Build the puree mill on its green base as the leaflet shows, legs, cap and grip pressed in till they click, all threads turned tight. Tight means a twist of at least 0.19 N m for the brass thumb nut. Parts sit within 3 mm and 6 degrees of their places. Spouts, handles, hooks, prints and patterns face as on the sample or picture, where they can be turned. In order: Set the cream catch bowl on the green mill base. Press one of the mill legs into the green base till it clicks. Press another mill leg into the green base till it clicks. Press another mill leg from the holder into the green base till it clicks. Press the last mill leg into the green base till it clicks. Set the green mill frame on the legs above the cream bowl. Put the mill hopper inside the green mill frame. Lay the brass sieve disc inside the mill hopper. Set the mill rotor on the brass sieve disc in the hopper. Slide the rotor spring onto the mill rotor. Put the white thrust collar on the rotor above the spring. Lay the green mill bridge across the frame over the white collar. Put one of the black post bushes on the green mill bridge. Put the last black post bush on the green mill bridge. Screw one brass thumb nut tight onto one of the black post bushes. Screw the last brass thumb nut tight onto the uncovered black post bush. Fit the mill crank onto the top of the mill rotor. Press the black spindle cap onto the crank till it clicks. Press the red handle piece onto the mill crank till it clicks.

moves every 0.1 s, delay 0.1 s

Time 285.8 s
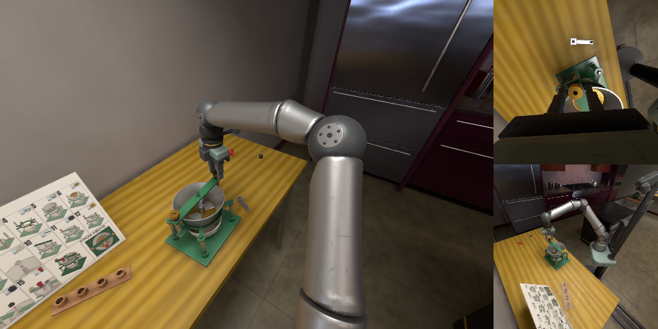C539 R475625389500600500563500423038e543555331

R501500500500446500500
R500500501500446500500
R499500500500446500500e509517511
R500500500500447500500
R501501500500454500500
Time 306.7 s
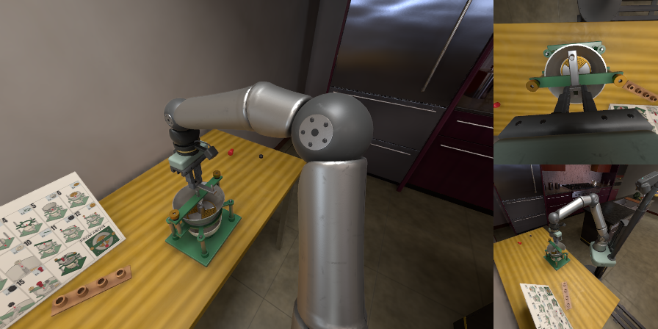C539 R462617367501600500451501413021e529536309

R500510500
R500508500
R500504500
hold
hold
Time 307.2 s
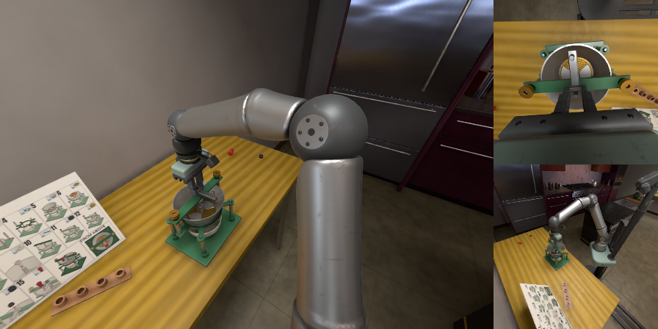C539 R462623367500600500451501413021e528537311

R500506500
R500511500
R500511500
R500508500
R500505500e503503505
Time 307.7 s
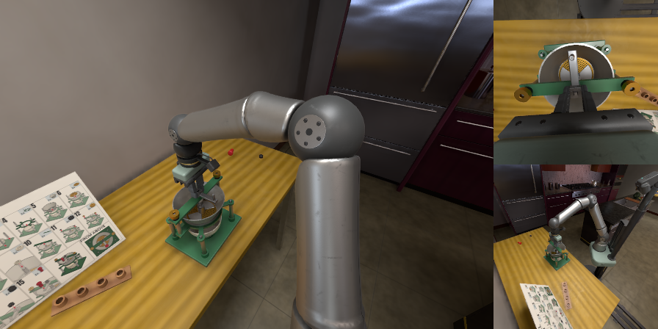C539 R462626367500600500451501413021e528538312

Re503502503
hold
hold
R500500500
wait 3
R500500500500500500513
